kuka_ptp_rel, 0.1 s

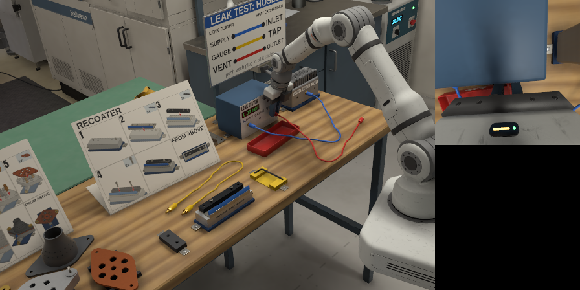R joints 27 41 87 4 39 -14, 650 -295 56, 23 -7 -97, -28 -96 0, 14. Torso joints 521. Base. Camera -95 1151 920, 49 -70 -52, -84 -53 -9

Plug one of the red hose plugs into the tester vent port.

PTP_REL {A1 0.01, A2 0.05, A3 -0.06, A4 0.02, A5 0.03, A6 -0.02}
GRIP(29.5)
SET_base({forward -0.2, left 0.0, turn_left -0.04})
